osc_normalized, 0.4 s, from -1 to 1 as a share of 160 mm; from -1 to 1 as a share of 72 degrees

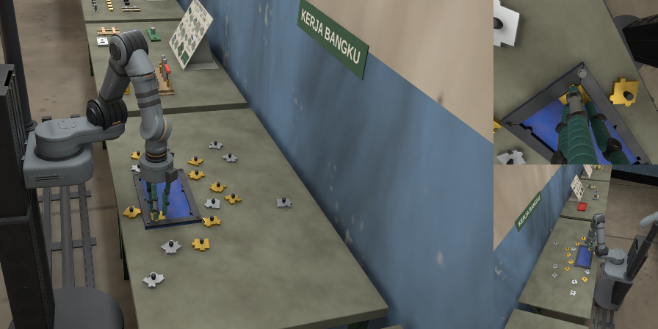R 347 -184 27, 0 1 -100, -98 -18 0, 29. Base. Camera 218 -1612 1074, 24 82 -52, 97 -24 6

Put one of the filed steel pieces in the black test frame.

[-0.009, 0.066, 0.109, 0.002, 0.000, 0.015, 0.55, 0.000, 0.000, 0.000]
